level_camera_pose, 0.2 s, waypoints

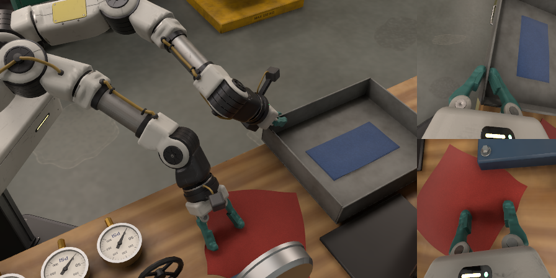R 32 740 434, 44 76 -47, -73 0 -68, 56. L 164 706 716, 64 67 37, 50 0 -87, 3. Camera 757, 0 73 68, 100 0 0
R508685358544576453427500432056 L541676429564567537550500413003

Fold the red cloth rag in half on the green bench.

R508685359544577453427501432057 L541676429565567537549500413000
